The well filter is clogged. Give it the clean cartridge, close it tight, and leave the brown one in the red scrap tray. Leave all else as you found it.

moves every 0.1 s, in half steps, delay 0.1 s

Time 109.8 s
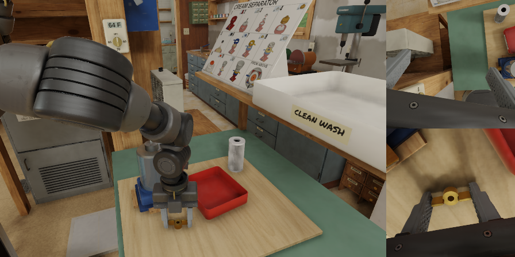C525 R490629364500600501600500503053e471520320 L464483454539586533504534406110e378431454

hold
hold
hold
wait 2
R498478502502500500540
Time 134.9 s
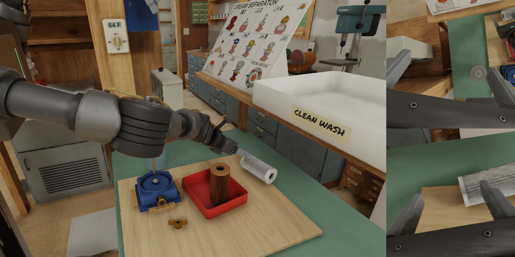C525 R543610434571558541550500413082e479545346 L475490459539586533504534406110e388437459

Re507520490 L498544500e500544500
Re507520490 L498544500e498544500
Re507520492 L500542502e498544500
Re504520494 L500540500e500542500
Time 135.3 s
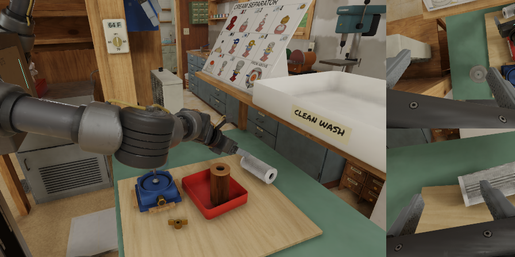C525 R543610434571558541550500413082e480549344 L474499459539586533504534406110e388446459

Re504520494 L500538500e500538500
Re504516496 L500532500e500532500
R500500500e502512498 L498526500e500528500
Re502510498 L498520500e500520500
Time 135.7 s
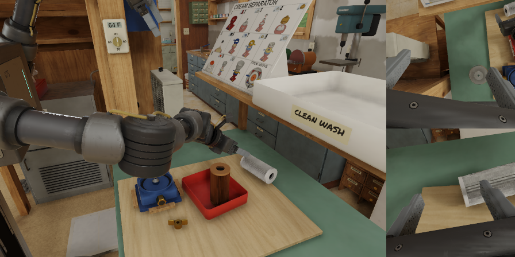C525 R543610434571558541550500413082e481553343 L475506459539586533504534406110e388454459

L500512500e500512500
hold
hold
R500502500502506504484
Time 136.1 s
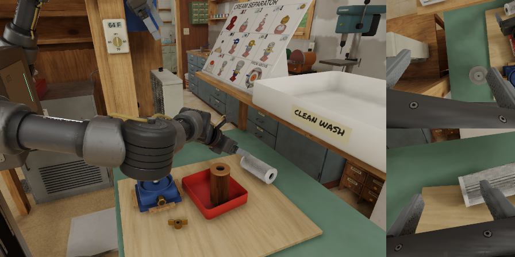C525 R543610434571558541550500413082e482555343 L475508459539586533504534406110e388457459

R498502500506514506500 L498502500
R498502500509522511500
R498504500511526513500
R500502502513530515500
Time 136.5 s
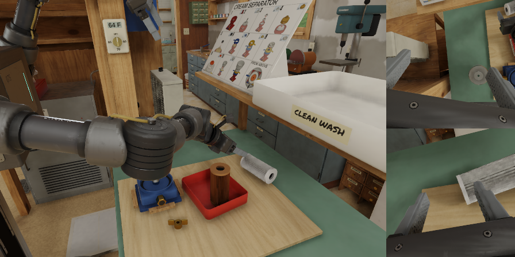C525 R543610434571560536540507409066e481556345 L475508459539586533504534406110e388456459

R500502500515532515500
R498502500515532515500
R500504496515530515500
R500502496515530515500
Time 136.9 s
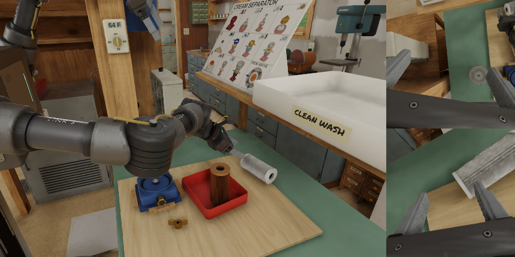C525 R543611434571565527519519404066e480558350 L474508459539586533504534406110e388456459

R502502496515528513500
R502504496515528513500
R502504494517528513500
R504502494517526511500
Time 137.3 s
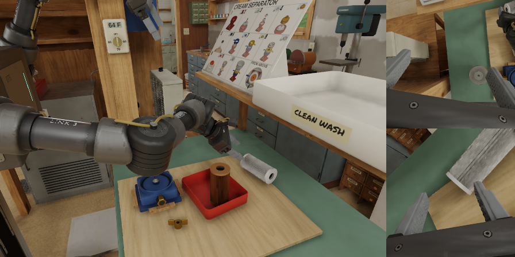C525 R544611433569569520497530405066e479561355 L474508459539586533504534406110e388456459

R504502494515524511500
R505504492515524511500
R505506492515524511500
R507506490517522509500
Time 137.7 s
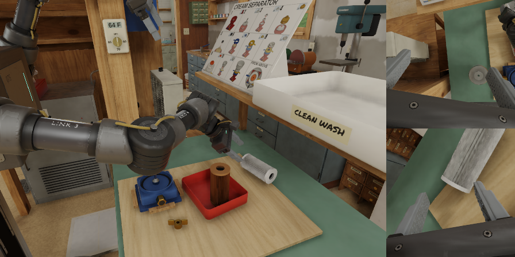C525 R545612431567573516478540411066e478562358 L474508459539586533504534406110e388456459

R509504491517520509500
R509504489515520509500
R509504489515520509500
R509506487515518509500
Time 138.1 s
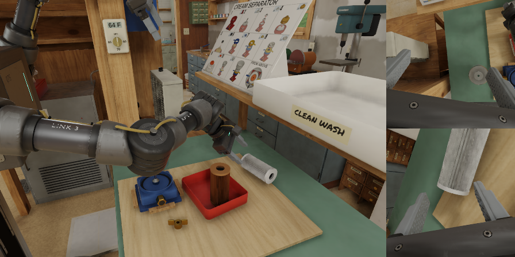C525 R546613429564576515463547420066e478564359 L475508459539586533504534406110e388456459

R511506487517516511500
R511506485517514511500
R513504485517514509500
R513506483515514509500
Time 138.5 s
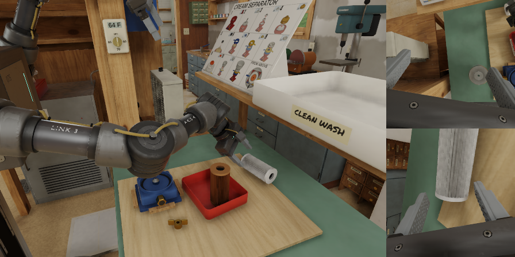C525 R549614427560578517451553431066e478565358 L474508459539586533504534406110e388456459

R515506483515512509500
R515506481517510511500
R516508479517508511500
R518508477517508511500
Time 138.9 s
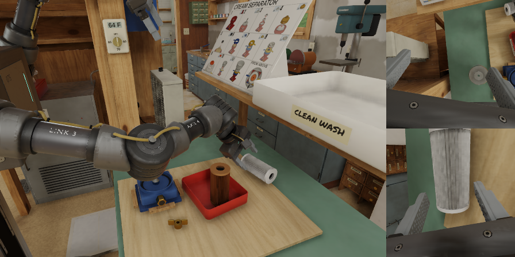C525 R552615423555581522442556441066e478565356 L474508459539586533504534406110e388456459

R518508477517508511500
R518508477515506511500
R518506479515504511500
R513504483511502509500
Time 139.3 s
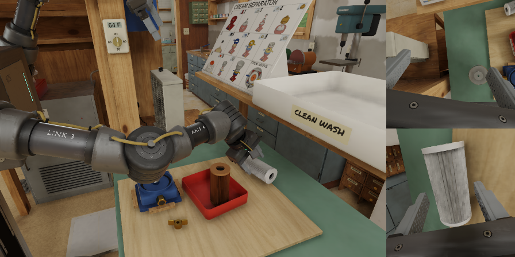C525 R555617419550582528434557450066e478565353 L475508459539586533504534406110e388456459

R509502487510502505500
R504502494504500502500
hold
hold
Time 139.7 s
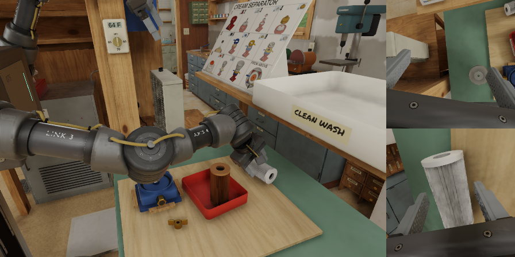C525 R557618417547582532432557454066e479565352 L475508459539586533504534406110e388456459

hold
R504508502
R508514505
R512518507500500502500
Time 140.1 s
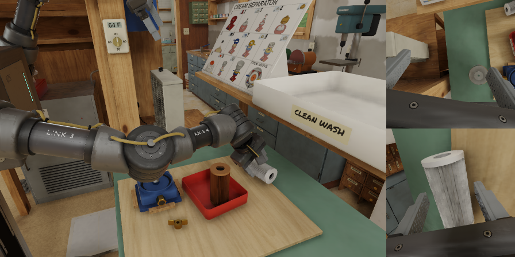C525 R558619417547582532432557453066e479564353 L474508459539586533504534406110e388456459

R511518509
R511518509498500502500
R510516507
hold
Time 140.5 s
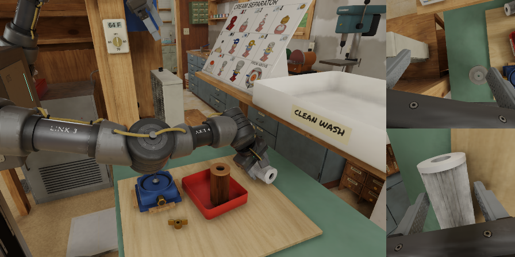C525 R560622419546583531431555453066e478563358 L475508459539586533504534406110e388456459

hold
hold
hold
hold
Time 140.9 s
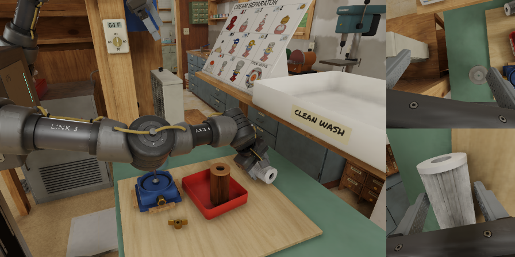C525 R560623419546583531431555453065e478562360 L474508459539586533504534406110e388456459

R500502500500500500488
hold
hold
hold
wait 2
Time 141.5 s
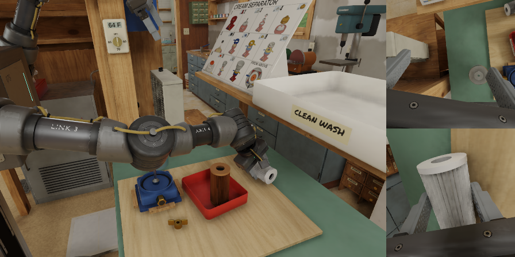C525 R560623419546583531431555453056e478562360 L474508459539586533504534406110e388456459

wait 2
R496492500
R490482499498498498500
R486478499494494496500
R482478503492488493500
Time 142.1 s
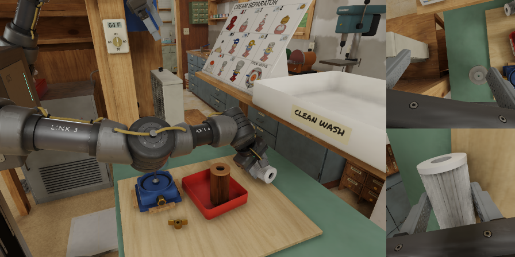C525 R560622419546583531432555452056e478563359 L475509459539586533504534406110e388456459

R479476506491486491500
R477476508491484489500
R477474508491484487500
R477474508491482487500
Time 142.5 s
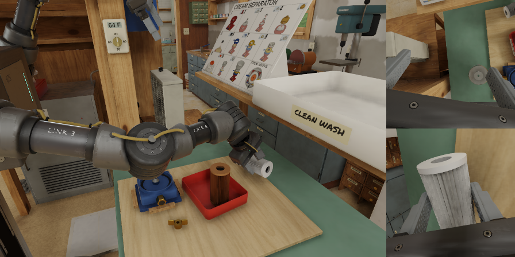C525 R556617420548582530440556443056e479564354 L475508459539586533504534406110e388456459

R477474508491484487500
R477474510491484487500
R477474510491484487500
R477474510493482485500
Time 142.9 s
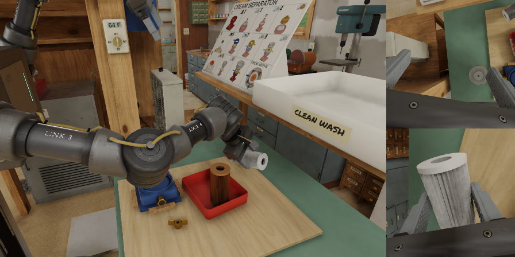C525 R551612421552580531452557434056e479565349 L475508459539586533504534406110e388456459

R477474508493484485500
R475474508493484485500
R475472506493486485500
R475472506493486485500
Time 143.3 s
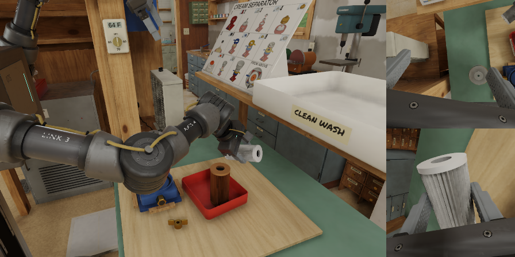C525 R547607423556576533466558426056e479565345 L475508459539586533504534406110e388456459

R476472504493486485500
R476472502493486483500
R474472500493486483500
R474472498493488483500
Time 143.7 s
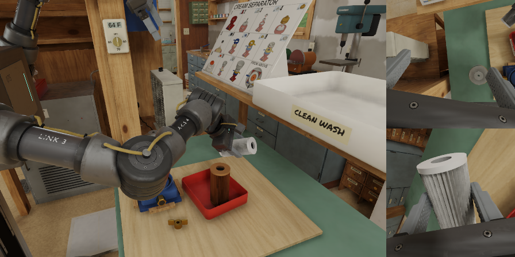C525 R542602424561571535480557421056e479565341 L475509459539586533504534406110e388456459

R474470498493488483500
R472472498493488481500
R472472496493488481500
R470472494493488481500
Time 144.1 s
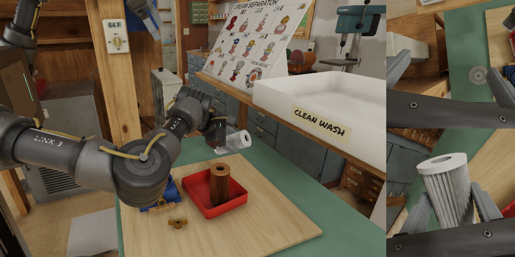C525 R536596423566565538493555417056e479565336 L475509459539586533504534406110e388456459

R471470492494490479500
R471470492494490479500
R471470490494488477500
R469468490496488478500
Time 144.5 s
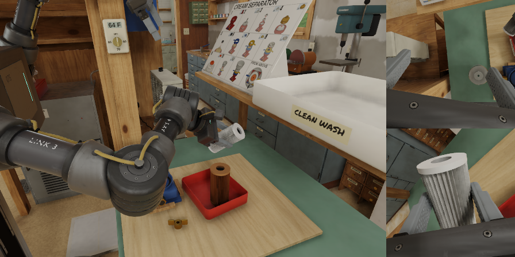C525 R531590421572557540507551415056e478565331 L475508459539586533504534406110e388456459

R467470489496486480500
R467468489496484480500
R467468489496482480500
R465468489497480482500
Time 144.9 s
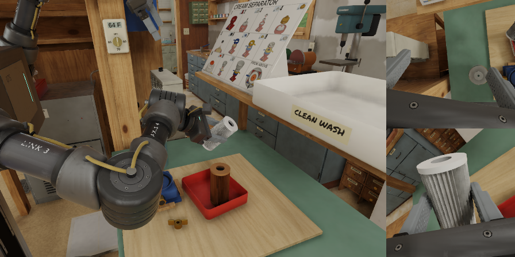C525 R524584419576547546523546414056e477564323 L475508459539586533504534406110e388456459

R465468491497476482500
R463468489499474484500
R463468491499474484500e480492440
R461468491499472486500
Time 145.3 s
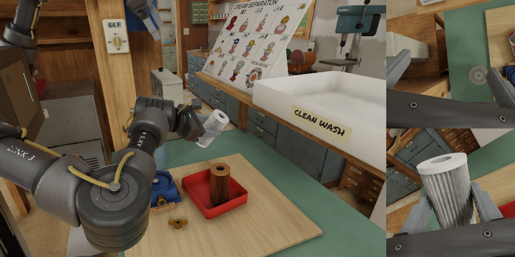C525 R517578417573539556541541419056e474564312 L475509459539586532504534406110e388456459

R461468491499468486500
R459468491499466488500
R459468489501466488500
R457470489501464490500
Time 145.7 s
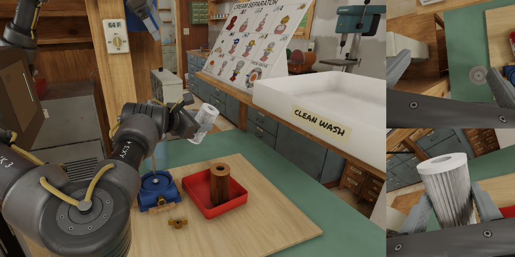C525 R509572415563532570561536429056e469561301 L475509459539586532504534406110e388456459

R457470489499462490500
R457470489499462490500
R457472489501462490500
R455474487501464490500
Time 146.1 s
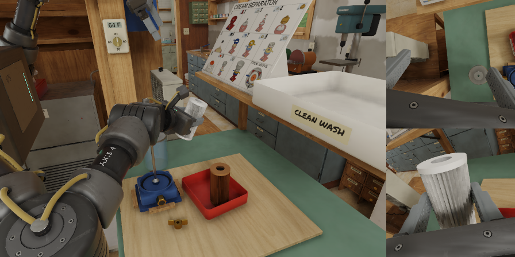C525 R501566412546529584579530447056e465558291 L475508459539586533504534406110e388456459

R455476485503464488500
R455476483505464486500
R455480483507464486500
R453480482507466484500
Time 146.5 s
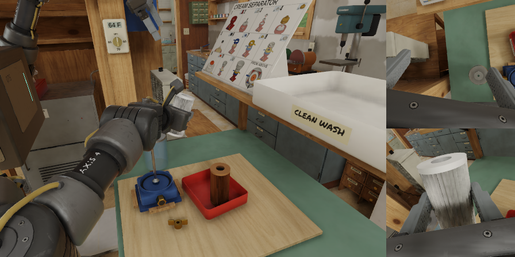C525 R492561409526524594592524469056e460555284 L475508459539586533504534406110e388456459

R453482480509468485500
R453484478511468485500
R453486478515468485500
R452488476517468483500
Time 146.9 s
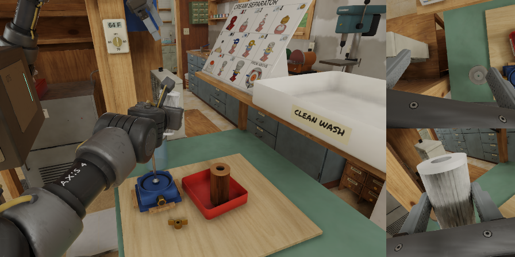C525 R483557405506517598599515492056e455554278 L475508459539586533504534406110e388456459

R454490476519470485500
R458492477519472487500
R465494481515478489500
R475496488511484491500
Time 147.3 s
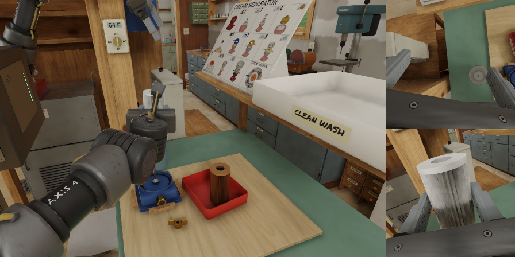C525 R474555400486505599599505514056e451555274 L475508459539586533504534406110e388456459

R486498493506492496500
hold
hold
hold
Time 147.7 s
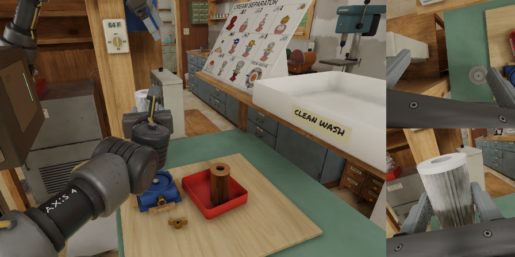C525 R471555398479500598598500521056e450555274 L475508459539586533504534406110e388456459

R498524504
R498550504
R500580502500498500500
R500600500
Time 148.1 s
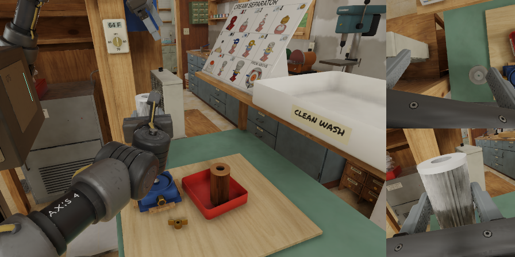C525 R470559398479500598598500521056e449557274 L474508459539586533504534406110e388456459

R500616502e499540512
R498618502e499540514
R498608500e499540516
R498592500e499538516
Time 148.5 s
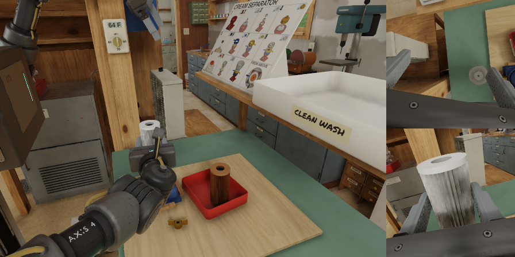C525 R471581398479500598598500521056e449564276 L475509459539586533504534406110e388457459

R500568500e499528512
R500548502
R500536502
R498530500
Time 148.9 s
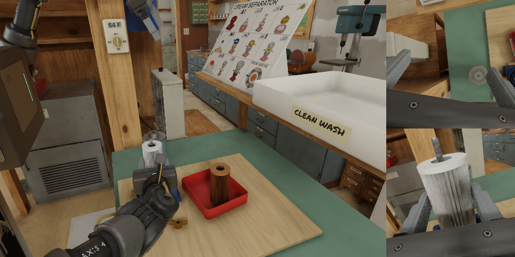C525 R471596398479500598598500521056e449571279 L475508459539586533504534406110e388457459

R498518500
hold
hold
hold
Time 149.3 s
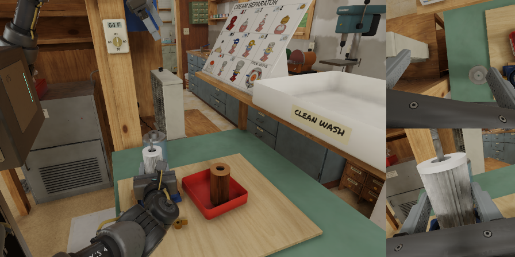C525 R470600398479499598598500521056e449573280 L474508459539586533504534406110e388457459

R500500500500500500500
hold
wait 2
R500500502498500500526
hold
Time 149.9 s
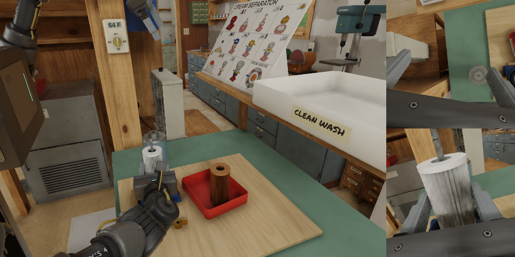C525 R470600398479499598598500521056e449573280 L474508459539586533504534406110e388457459

R500500500500500500500
hold
hold
hold
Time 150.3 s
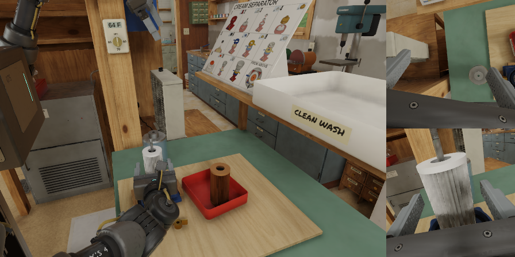C525 R470600398479499598598500521082e449573280 L475508459539586533504534406110e388457459

hold
hold
R503480492498502500528
R503458482496502500500
R503426484494506500500
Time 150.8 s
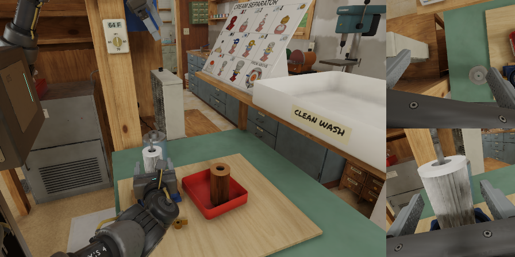C525 R471597397479500598598500521086e449572279 L475509459539586533504534406110e388457459

R496408500490508499500
R490400529484514499500
R484408559478518498500
R480422581476522498500
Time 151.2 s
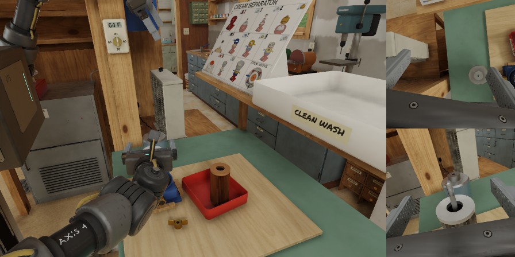C525 R470580399486509599599501514110e448562274 L474508458539586533504534406110e388457459

R477434593474524498500
R474450600472526500500
R474462600470526500500e605478624
R477482595470528502500e609452647
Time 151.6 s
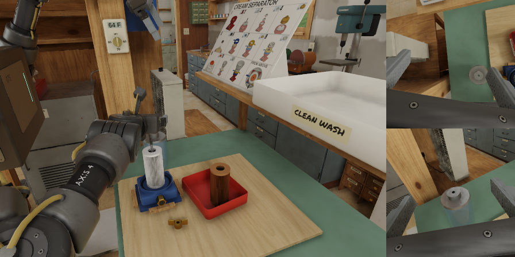C525 R464568418502527596600501497110e460561286 L474508459539586533504534406110e388457459

R482502585470528504500
R485528569469528506500
R488548553469530506500
R493574534469528506500
